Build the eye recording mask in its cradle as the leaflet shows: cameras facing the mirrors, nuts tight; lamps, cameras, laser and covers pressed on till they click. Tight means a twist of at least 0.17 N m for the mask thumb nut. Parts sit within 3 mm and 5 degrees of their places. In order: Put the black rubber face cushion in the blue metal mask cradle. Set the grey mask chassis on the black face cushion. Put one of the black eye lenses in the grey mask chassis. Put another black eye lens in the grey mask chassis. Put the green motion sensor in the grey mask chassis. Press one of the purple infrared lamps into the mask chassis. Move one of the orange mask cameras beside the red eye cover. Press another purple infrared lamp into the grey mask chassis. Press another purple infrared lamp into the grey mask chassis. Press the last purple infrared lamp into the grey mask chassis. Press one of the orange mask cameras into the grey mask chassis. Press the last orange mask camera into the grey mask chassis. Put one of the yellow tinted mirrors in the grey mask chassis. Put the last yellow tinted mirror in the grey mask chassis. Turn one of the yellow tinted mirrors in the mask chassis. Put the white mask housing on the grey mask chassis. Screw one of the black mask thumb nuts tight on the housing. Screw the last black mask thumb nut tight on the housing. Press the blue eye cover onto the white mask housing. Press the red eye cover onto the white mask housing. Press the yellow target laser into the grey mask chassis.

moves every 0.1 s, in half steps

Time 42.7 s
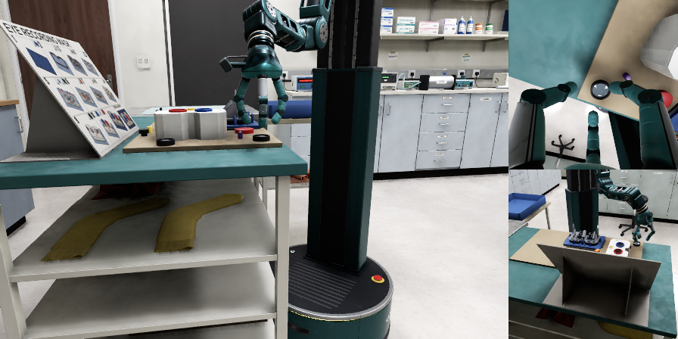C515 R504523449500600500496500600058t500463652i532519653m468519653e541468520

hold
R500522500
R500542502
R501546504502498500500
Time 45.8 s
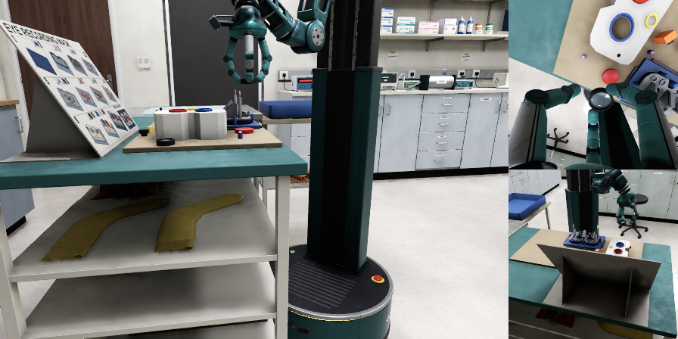C515 R495497474501600499493501600047t500469651i528516652m472516652e540470529

R457478623
R459494619502496498500
R463500606500496500500
R469504591499498504500
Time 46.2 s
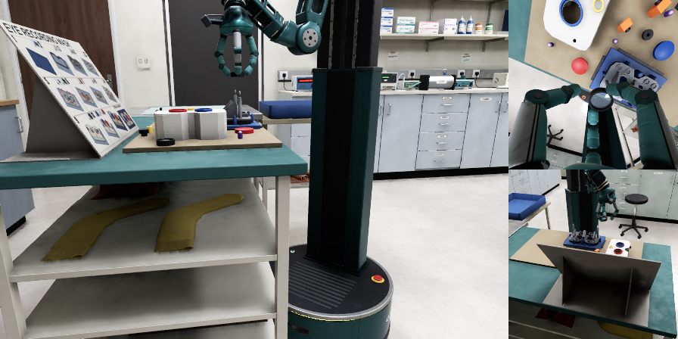C515 R487494499502600498491502600047t500469651i528516652m472516652e538470535

R473510579499498508500
R479522562
R484534545502498500500
R490550528505498493500
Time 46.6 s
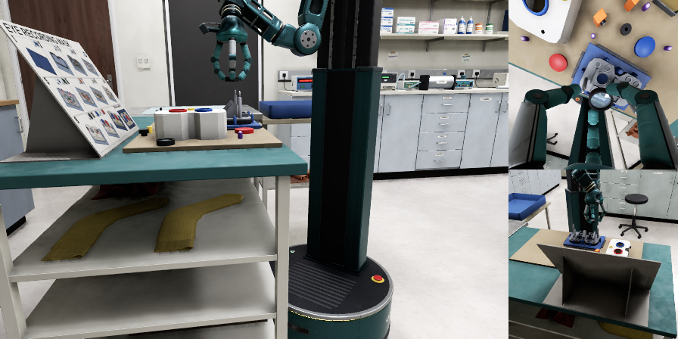C515 R483498512499600497490503599047t500469651i528516652m472516652e540471539

R492564515505498491500
R495566505505500493500
R498558500
R502536500500500500500
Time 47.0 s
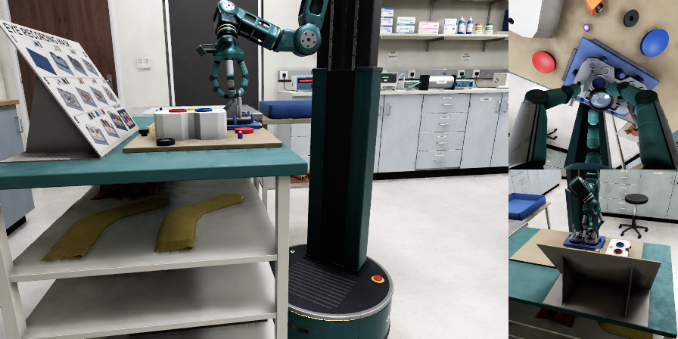C515 R482511514504600500490500599047t500469651i528516652m472516652e541471540

hold
hold
hold
hold
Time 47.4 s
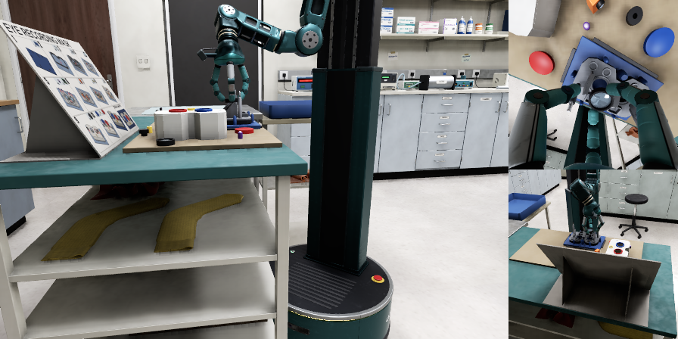C515 R482513514503600500489501599047t500469651i528516652m472516652e542471540

hold
hold
hold
hold
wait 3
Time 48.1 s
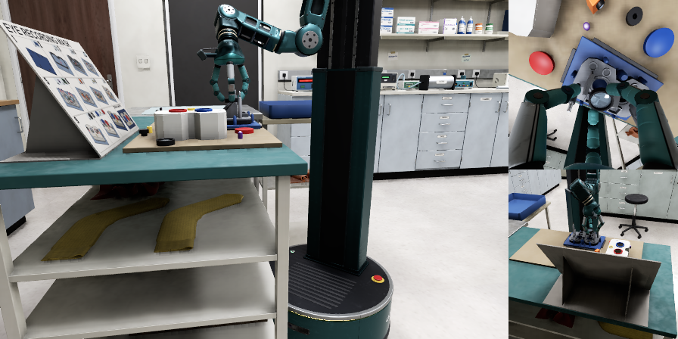C515 R482513514503600500489501599047t500469651i528516652m472516652e542471540

R500516500502500500500
R500534502
R500542502
R500538500
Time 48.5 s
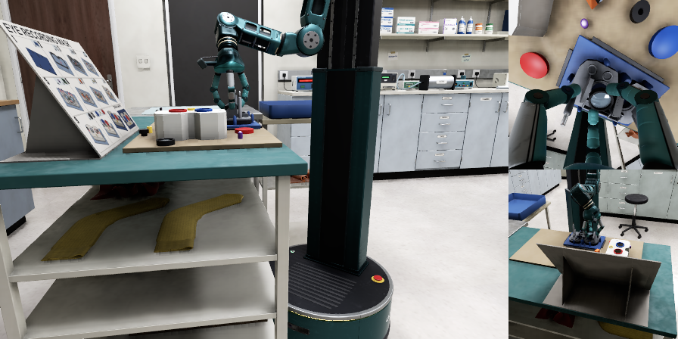C515 R482520514504600501489500599047t500469651i528516652m472516652e542471540

R500530500
R500520500
R500510500
hold
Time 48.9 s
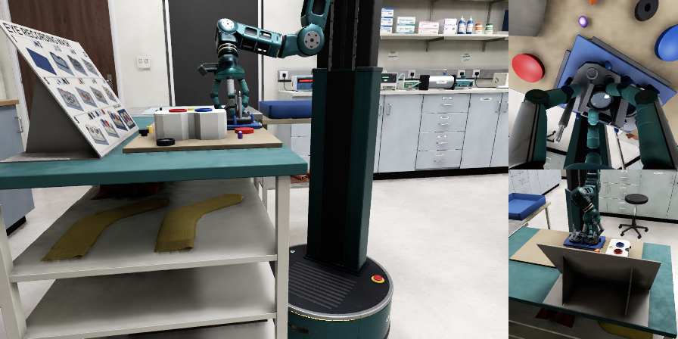C515 R482523514504600501489500599047t500469651i528516652m472516652e543472540

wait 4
Ri498499499
Rt500498501i501500500m499500500
Rt500496501i503501500m497501500
Rt500496501
Ri502501500m497502500
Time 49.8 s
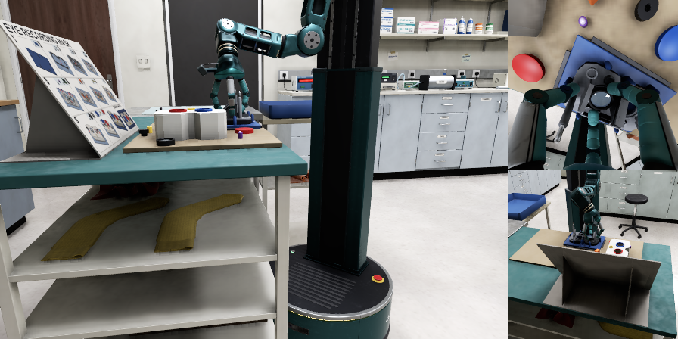C515 R482523514504600501489500599051t500466652i530517652m471517652e543472540

hold
Rm498501501
Rm498501501
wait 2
R500474500
R500444500500502500500t500498500i502501500m496502501
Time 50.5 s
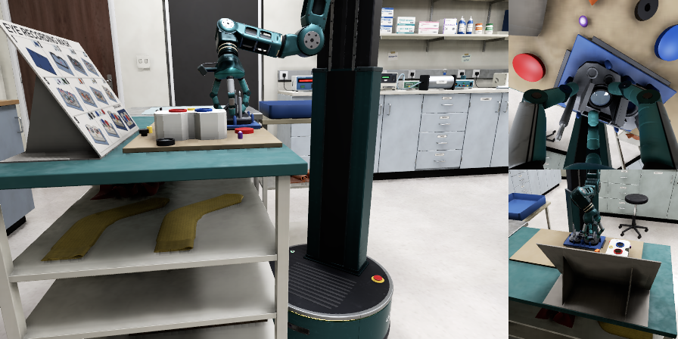C515 R482521514504600501489500599054t500465653i530518653m469518653e543472540

R500414500500506500500m498501500
R500400498500508500500t500498500m499500500
R497404492498508502500
R491418481499508504500
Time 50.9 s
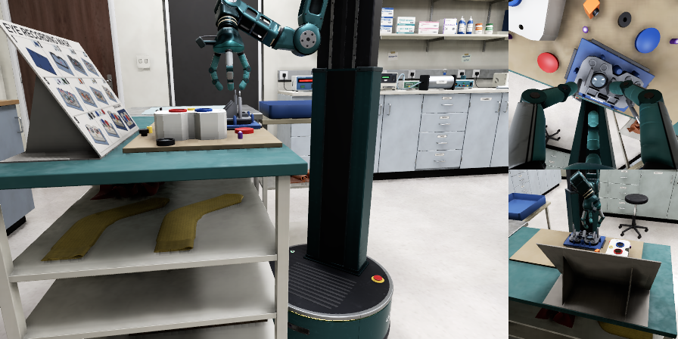C515 R482502514502600500494500600058t500463653i532519653m467519653e539471539

R483442464500508502500
R472462447500506498500
R461482427501506496500
R452494408502508498500
